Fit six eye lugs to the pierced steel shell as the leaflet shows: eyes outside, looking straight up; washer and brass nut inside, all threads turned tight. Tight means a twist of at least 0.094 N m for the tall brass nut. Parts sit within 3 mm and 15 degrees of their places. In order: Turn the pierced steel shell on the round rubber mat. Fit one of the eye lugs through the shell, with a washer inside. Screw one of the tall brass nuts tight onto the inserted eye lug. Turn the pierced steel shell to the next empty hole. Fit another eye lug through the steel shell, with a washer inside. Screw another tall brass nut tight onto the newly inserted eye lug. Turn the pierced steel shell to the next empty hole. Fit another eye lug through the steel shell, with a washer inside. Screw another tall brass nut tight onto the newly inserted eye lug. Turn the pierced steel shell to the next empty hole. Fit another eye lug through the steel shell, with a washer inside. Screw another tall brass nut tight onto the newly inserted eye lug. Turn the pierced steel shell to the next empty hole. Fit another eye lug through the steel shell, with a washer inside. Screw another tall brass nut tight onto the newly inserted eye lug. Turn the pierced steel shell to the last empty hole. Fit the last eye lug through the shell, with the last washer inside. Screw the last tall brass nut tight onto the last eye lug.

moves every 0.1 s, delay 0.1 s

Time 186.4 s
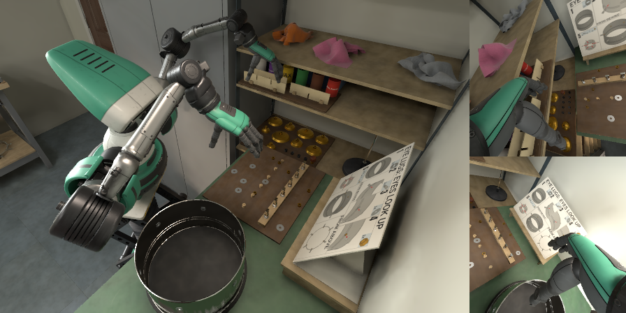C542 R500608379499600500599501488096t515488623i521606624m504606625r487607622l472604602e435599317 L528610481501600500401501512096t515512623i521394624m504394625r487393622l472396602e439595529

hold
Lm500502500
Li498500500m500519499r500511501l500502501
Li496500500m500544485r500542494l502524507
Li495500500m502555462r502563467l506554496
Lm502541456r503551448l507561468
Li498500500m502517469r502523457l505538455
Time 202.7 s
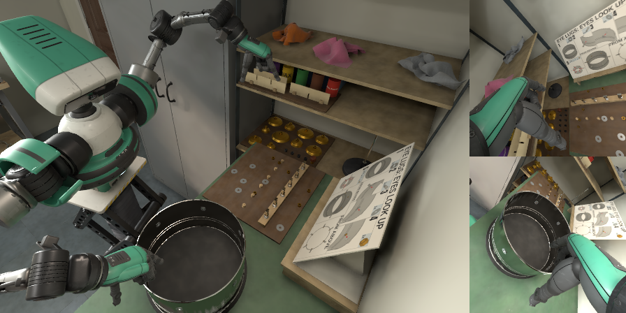C542 R445652313510599491565500576072t515488623i515606624m506544575r490540566l478539560e347625296 L522595449517599502403516517072t515512623i515394624m506456575r490460566l478461560e435576513

L517495487497491478500e497495496
L515492482495494476500
L512492475492499475500
L508494470488505476500e496497499
L505499470484513480500e495502506
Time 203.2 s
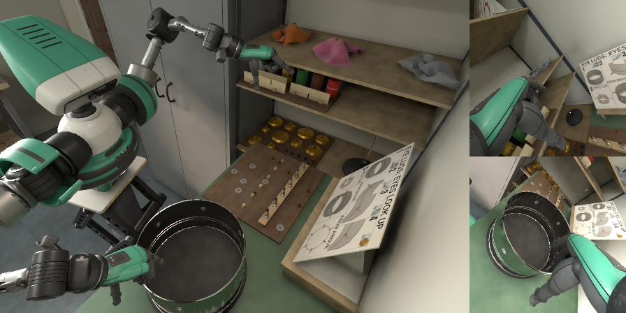C542 R445653313510599491565500576072t515488623i515606624m506544575r490540566l478539560e347625296 L532591440554584497416554503072t515512623i515394624m506456575r490460566l478461560e434573511

L503507478480520489500e495510515
L502514490478523498500e497519523
R500499501 L499517499478523503500e498525527
L494519502479523505500e499528527
L489519501479524506500e499528525
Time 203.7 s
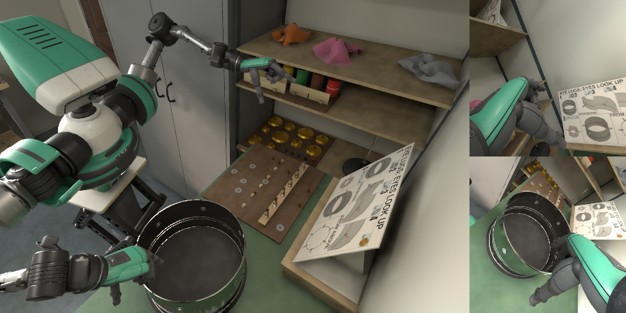C542 R445652313510599491565500576072t515488623i515606624m506544575r490540566l478539560e347625296 L532596430553569450425565509072t515512623i515394624m506456575r490460566l478461560e432579519

L483518500480524507500
L478518500482523507500
L476516500483522507500e500526516
L475514501484521507500e500523513
L475513502486519507500e500520510
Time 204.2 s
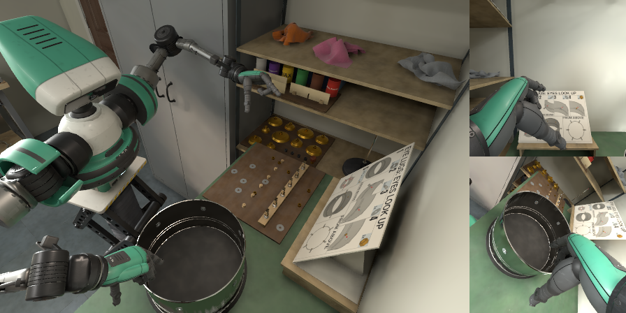C542 R445653313510599491565500576072t515488623i515606624m506544575r490540566l478539560e347625296 L521604429518550415423561520072t515512623i515394624m506456575r490460566l478461560e432593530

L476511502489517506500e500517508
L479509501491514505500
L483506501492511504500
L487504502494508503500
L492502502497505502500
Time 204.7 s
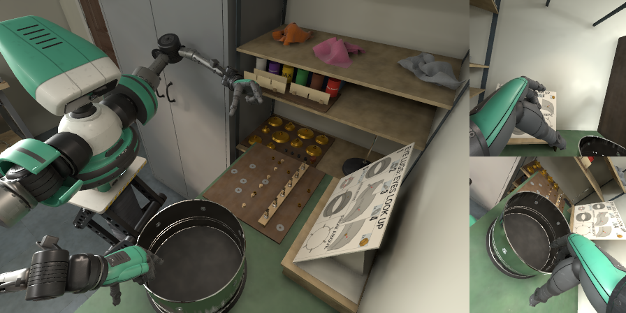C542 R445652313510599491565500576072t515488623i515606624m506544575r490540566l478539560e347625296 L509609429491535407424558529072t515512623i515394624m506456575r490460566l478461560e432602534

L497501501499503501500
L500500500500501500500
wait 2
L500500500
hold
L502501501500499498500
